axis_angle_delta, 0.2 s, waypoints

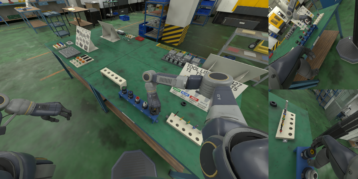R 399 -172 146, -1 0 -100, -98 -21 1, 46, tips 14 16 124, 24 77 125, 7 77 125, -10 40 66, -21 39 59. L 340 374 225, 0 0 -100, -25 97 0, 40, tips 15 -19 124, 24 -74 125, 7 -74 125, -10 -40 66, -21 -39 60. Base. Camera 110 -6 712, 64 -6 -77, -9 -100 0

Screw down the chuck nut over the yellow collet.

right position: 0.0 0.0 0.0; rotation: -0.51 -0.29 -0.81 0.1; gripper: 3.7; thumb: 0.1 0.5 0.0; index: 0.0 -0.5 0.0; middle: 0.0 -0.4 0.0; ring: 0.0 0.0 0.0; little: 0.1 0.0 -0.1
left position: 0.0 0.0 0.0; gripper: 4.0; thumb: 0.0 0.0 0.0; index: 0.0 0.0 0.0; middle: 0.0 0.0 0.0; ring: 0.0 0.0 0.0; little: 0.0 0.0 0.0
base: 0.0 0.0 0.0
